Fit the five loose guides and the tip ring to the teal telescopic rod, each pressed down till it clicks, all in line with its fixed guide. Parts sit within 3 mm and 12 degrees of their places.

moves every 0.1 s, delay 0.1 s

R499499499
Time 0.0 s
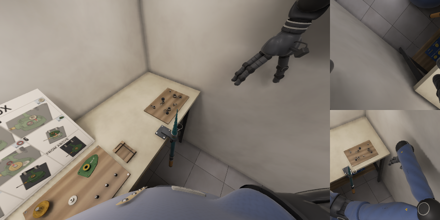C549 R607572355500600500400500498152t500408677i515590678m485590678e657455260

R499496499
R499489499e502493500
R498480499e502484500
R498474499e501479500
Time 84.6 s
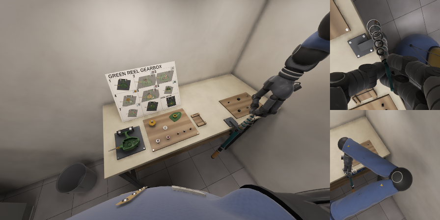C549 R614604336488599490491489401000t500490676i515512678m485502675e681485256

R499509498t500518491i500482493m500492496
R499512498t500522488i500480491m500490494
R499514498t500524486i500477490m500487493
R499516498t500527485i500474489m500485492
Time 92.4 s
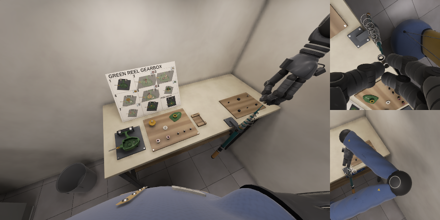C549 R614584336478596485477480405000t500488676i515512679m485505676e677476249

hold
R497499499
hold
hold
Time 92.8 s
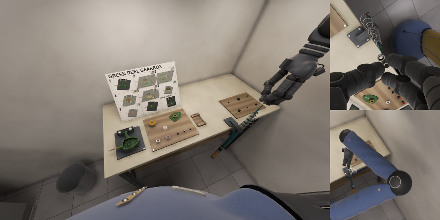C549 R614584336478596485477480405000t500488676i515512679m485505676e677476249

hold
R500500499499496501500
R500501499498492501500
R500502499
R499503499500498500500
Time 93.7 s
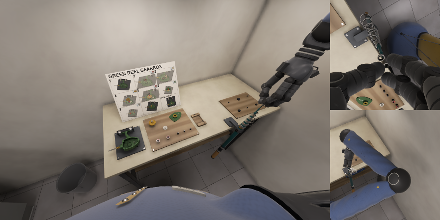C549 R614588336478596482485478404000t500488676i515512679m485505676e676475252

R498509500t500505498i500489495
R498506499
R499502498
hold
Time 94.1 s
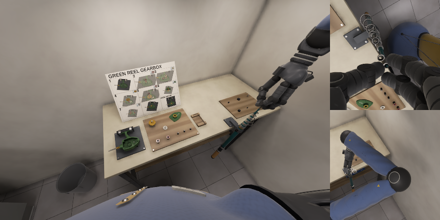C549 R614592336478596482485478404000t500488676i515512679m485505676e677477254

hold
hold
R499500499501500501500
R499502499501501501500
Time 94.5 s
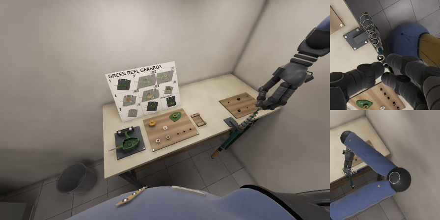C549 R614592336478596482485478404000t500488676i515512678m485505676e677477254

R499503498501501501500
R499503499
R499504499
R499505499
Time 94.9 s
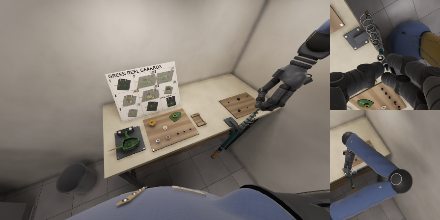C549 R614594336476596483484479403000t500488676i515511678m485505676e679480253

R498508499
R499510499
R499510499
R499507499t500504498i500490496m500501500
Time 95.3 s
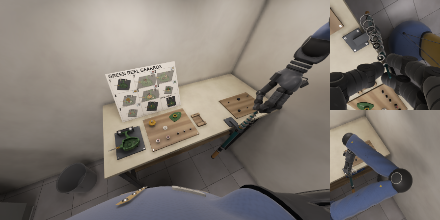C549 R615598336476596483484479403000t500488676i515511678m485505676e680482254

R498503499
hold
Rt500505499
Rt500506498m500499500
Rt500505499i500492497
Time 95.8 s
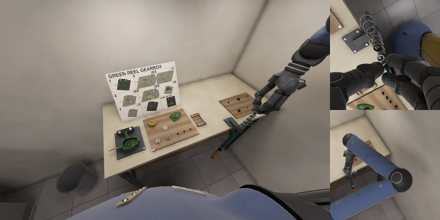C549 R614600336476596483484479403000t500488676i515512678m485505676e680483255

R499500499t500501499i500497499m500499500
Rt500499500i500501500m500501500
Rt500497500i500502500m500503500
R499499499t500496500i500503500m500505500
R499496499t500496500i500503500m500505500
R498493499
R498491499t500499500i500502500m500505501
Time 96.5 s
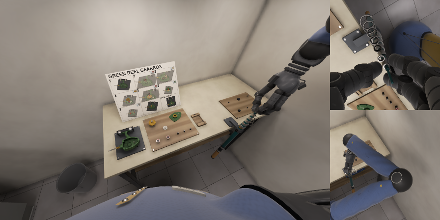C549 R614600336476596483484479403006t500484676i515515679m485509676e680483255

R498492499m500505501
R499495499m500505502
Ri500500499
Rm500502501
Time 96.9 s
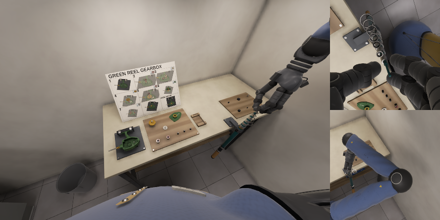C549 R614597336476596483484479403010t500483676i515517679m485514677e680482254

hold
Rt500504500i500496500m500497500
Rm500496500
Rt500504500i500496500m500496500
Rt500504500i500495500m500496500
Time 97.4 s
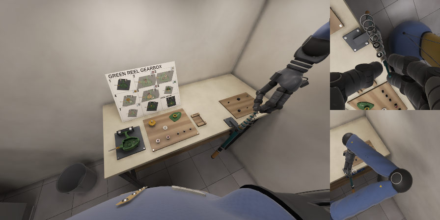C549 R614597336476596483484479403005t500486676i515513678m485513678e680482254

Rt500504500i500495500m500496500
Rt500504500i500495500m500496500
Rt500504499i500497499m500497499
R499501499t500512494i500490495m500491496
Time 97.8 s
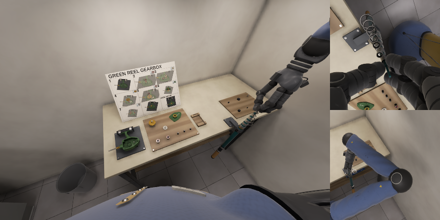C549 R614597336476596483484479403000t500489677i515510679m485509678e680482254

R499504499t500521488i500483491m500485492
R498506499t500522487i500482490m500485492
R498508498t500523487i500480490m500486493
R499510498t500524486i500477489m500485492
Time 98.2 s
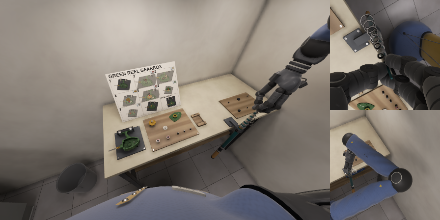C549 R614599336477596483484479403000t500493674i515509676m485503675e680482255

R499512498t500527484i500476489m500483491
R498514497
R498515497t500526484
R498515497
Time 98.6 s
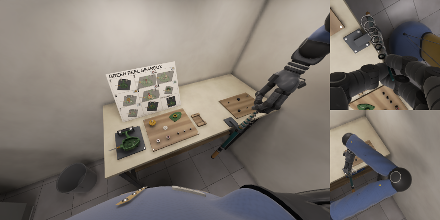C549 R615599337477596483484479404000t500495673i515510676m485502674e680482256

hold
R498514496
hold
R498513496t500519489i500480492m500487493
R498507496t500507497i500493498m500495498
R498501496t500499500i500501500m500501500
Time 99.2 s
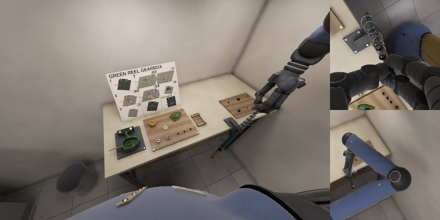C549 R615599337477596482484479404000t500495673i515511676m485503674e680481257

R498499496t500498500i500502500m500502500
R498496496t500498499i500503500m500503500
R497484497t500497499i500504500m500504500
R498471498501501500500
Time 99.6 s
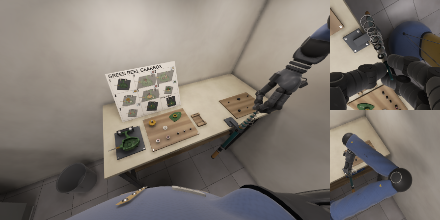C549 R614598336477596483484479404000t500490674i515513676m485505675e680482254

R501465501501508500500t500498500i500501500m500505500
R504468506501516500500t500495502i500501501m500507502
R511481516501525500500t500493503i500501502m500508503
R518495525501533500500t500494503i500502502m500507503
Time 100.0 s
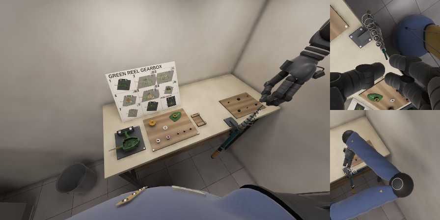C549 R616585339474596489469481407004t500487674i515516676m485511676e680480248

R523504531500537500500t500495502
R524506533501537500500
R523507534501536499500
R523508534502535498500m500501500
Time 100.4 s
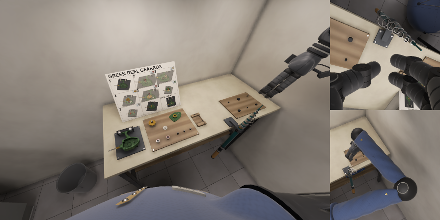C549 R625587352471596504426481435013t500482676i515517678m485517678e685490245

R524509536502536498500
R524511536502536498500
R525513536501536498500
R525514536501535498500
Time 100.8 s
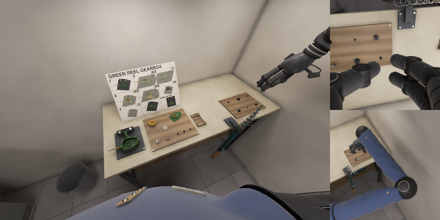C549 R636591368479596518403483481013t500481676i515517678m485517678e688496248

R524516536501535498500
R524517536501535497500
R523519536501535497500
R522521536501534498500
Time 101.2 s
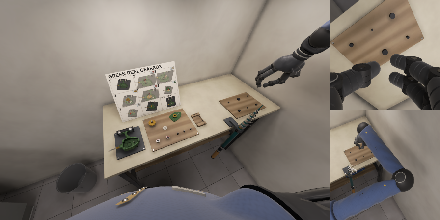C549 R648599384493597525406485531013t500481676i515517678m485517678e686495259

R522524534501533498500
R521527532501533498500e483492543
R519532531501533498500e472483551
R517536530500532498500e464480558
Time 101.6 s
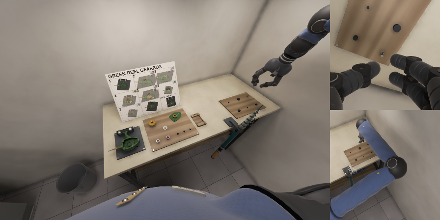C549 R657609397505597525428487568013t500481676i515517678m485517678e680492276

R515541525500530498500e470496558
R512545520500527498500e481514551
R508541511501520499500
R503530504501512499500
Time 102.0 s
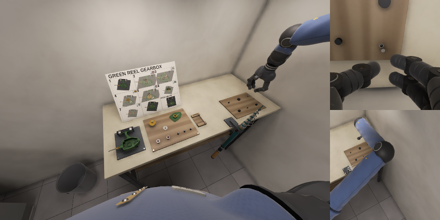C549 R665628409518597517468489594013t500481676i515517678m485517678e668488298

R499514500501505499500
R497503499
hold
R499499499
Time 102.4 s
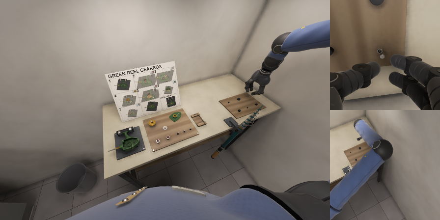C549 R665634410520597517475488596013t500481676i515517678m485517678e666492304

hold
hold
R500498499
hold
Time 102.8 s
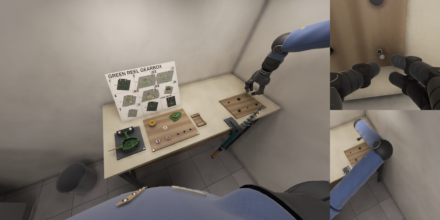C549 R665635410520597517475488596013t500481676i515517678m485517678e666493304

hold
hold
R499504497500501500500
R500509496500503500500
R500511497
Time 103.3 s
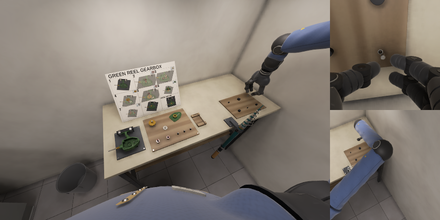C549 R665636409520597517476488596013t500481676i515517678m485517678e667493304

R499509499
R498506499
R498503499
hold
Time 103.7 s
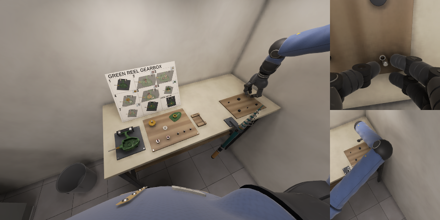C549 R665640409520597516477488597013t500481676i515517678m485517678e667495305

hold
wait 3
R499497499
hold
hold
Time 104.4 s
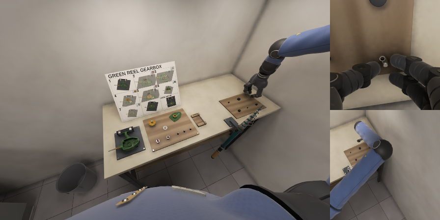C549 R665640409520597516477488597013t500481676i515517678m485517678e667496306

hold
Rt500504500i500495500m500496500
R498499499
Rt500504500i500495500m500496500
Rt500504500i500495500m500495500
Rt500504500i500495500
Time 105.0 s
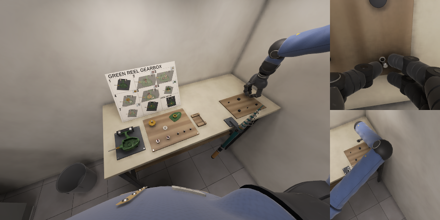C549 R665641409520597516477488597006t500485676i515513678m485514678e667496306

Rt500504500i500495500m500495500
Rt500499500i500500499m500495500
Rt500502499i500497498m500499499
Rt500505498i500495498m500498499
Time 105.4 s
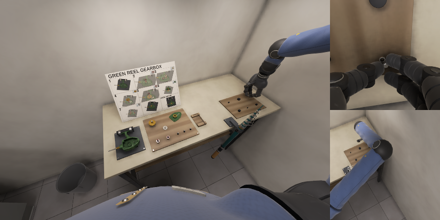C549 R665641409520597516477488597000t500487677i515510679m485509678e667496306

Rt500508497i500493498m500497498
R499495499
R499489499i500492497
R498478498500496500500
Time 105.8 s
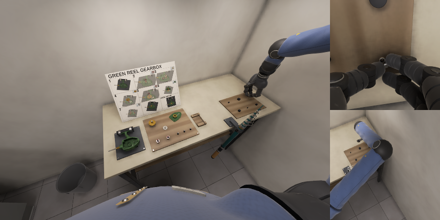C549 R665640409520597516477488597000t500489676i515510678m485506676e667495305

R496467494500488501500
R492461486500480501500e516492466
R487460478501474501500e529507453
R483462474501471501500e531512450
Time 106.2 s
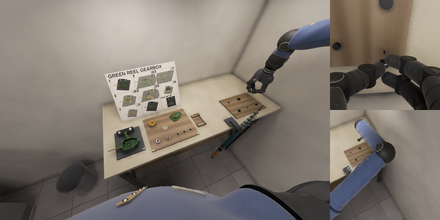C549 R664628406516597520462488592000t500489676i515510678m485505676e670491296

R481466471500470501500
R479468470500470502500
R477471468499469502500
R477472466499468502500
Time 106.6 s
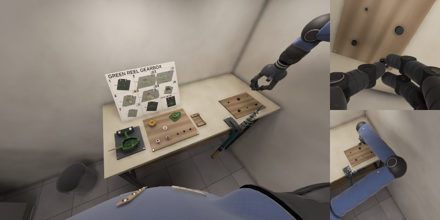C549 R655614395505596526427486567000t500489676i515510678m485505676e681493274

R475473464499467502500
R474473462499466502500
R473474461499465502500
R472475460498464501500
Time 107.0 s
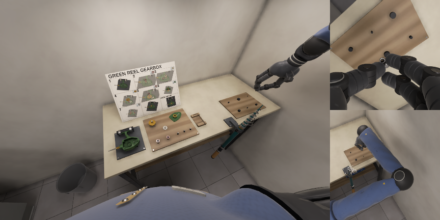C549 R645603380490596524405484525000t500489676i515510678m485505676e686494258

R471476460498464501500
R472477461497464502500
R473479461497464502500
R472480462497464501500e494486493
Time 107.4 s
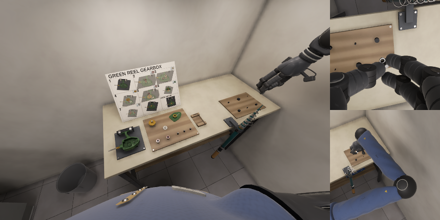C549 R633593364478597515405483474000t500489676i515510678m485505676e686491248

R472482461497463501500
R473483463497463501500
R473486465497463501500
R475489468497463500500
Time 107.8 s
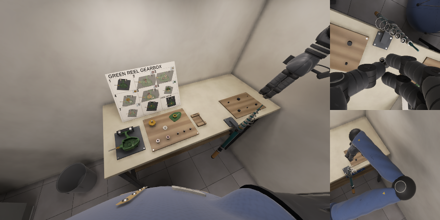C549 R622586347474597499432481429000t500489676i515510678m485505676e681483245

R481494476497469500500
R489498486498478500500
R495501494499487501500
R498500497
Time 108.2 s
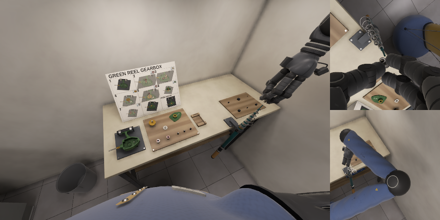C549 R615583337478596485469479407000t500489676i515510678m485505676e674471249

hold
hold
R499500499498496501500
R500502499497493502500
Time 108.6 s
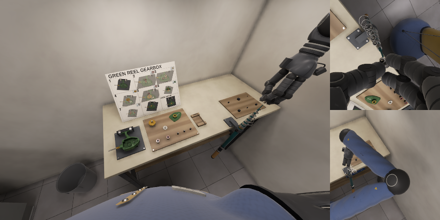C549 R614584336478596484473478406000t500489676i515510678m485505676e673470249

R500504499498495502500
R499504498
R499503498
hold
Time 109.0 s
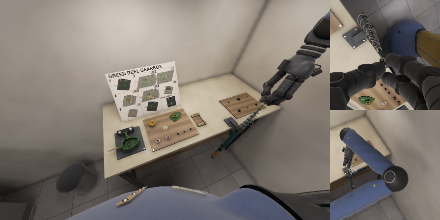C549 R615586336477595480480475405000t500489676i515510678m485505676e672469252

hold
hold
R499500499501499499500
hold
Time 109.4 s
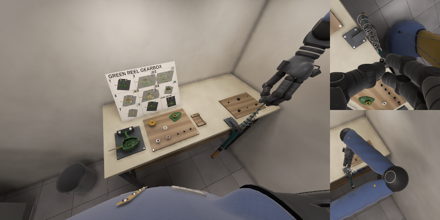C549 R615586336477595480480475405000t500489676i515510678m485505676e672470253

R499501499501500500500
R499502499
R499504499
R499505499
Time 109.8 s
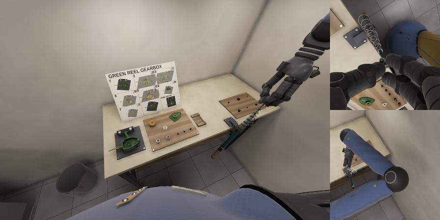C549 R615587336477595481481476405000t500489676i515510678m485505676e673470252

R498507499i500491496
R498507499
R499504499
hold
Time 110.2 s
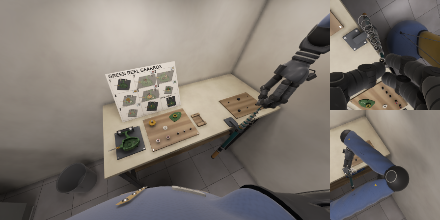C549 R615591336477595481481476405000t500489676i515510678m485505676e673472254

hold
Rt500503499i500493498
Rt500501500i500498499
Rt500499500i500501500m500501500
Rt500498500i500502500m500503500
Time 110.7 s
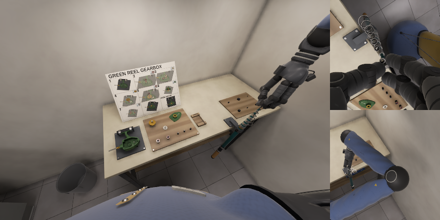C549 R615591336477595481480476405000t500489676i515510678m485505676e674472254

Rt500496500i500503500m500504500
Rt500495500i500504500m500505500
Rt500487500i500513499m500514501
Rt500480501i500519500m500522502
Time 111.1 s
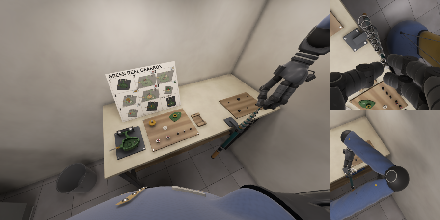C549 R615591336477595481480476405003t500486676i515513678m485509676e674472254

Rt500475501i500525500m500528502
Ri500519500m500522501
Rt500489500m500514500
hold
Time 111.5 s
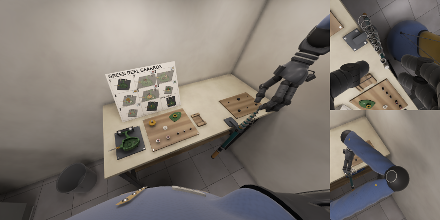C549 R615591336477595481480476405052t500461677i515537678m485535678e674472254

hold
hold
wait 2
R499502497505493495500
R499507496510487489500
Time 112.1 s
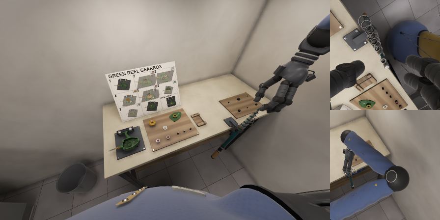C549 R615591336477595481480476405062t500457677i515541678m485542678e674472254

R498512495513485487500
R499517495514486488500
R501518496511489492500
R501516497506494496500
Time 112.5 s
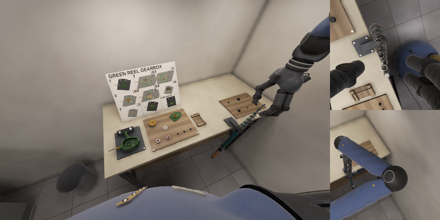C549 R616597335496600495498495400062t500457677i515541678m485542678e671468252

R499518499
R498521499
R498522499
R499522498
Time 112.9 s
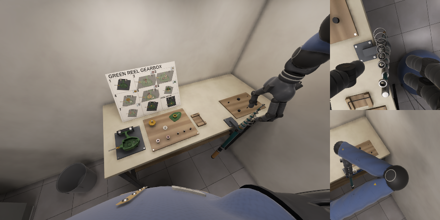C549 R616605335499600500503500400062t500457677i515541678m485542678e673472255

R499520499
R499518499
R499514499
R499510499
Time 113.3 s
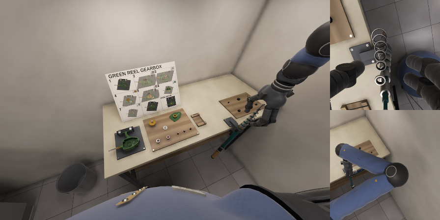C549 R616615335500600499503499400062t500457677i515541678m485542678e675476260

R499508499
R499507499
R499507499
R499509499
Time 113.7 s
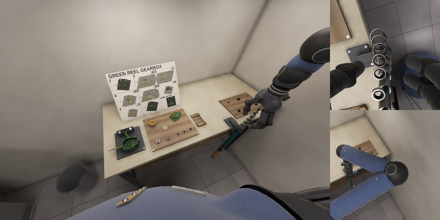C549 R616619335500600499503499400062t500457677i515541678m485542678e676478263

R499512499
R499514499
R499514498
hold
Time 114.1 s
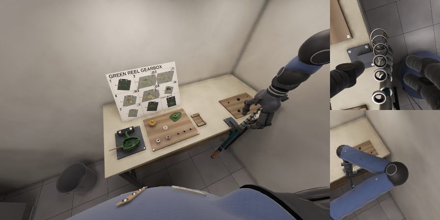C549 R616620336499600500503500400062t500457677i515541678m485542678e677480264

hold
R500505498
R500495498
R499489498
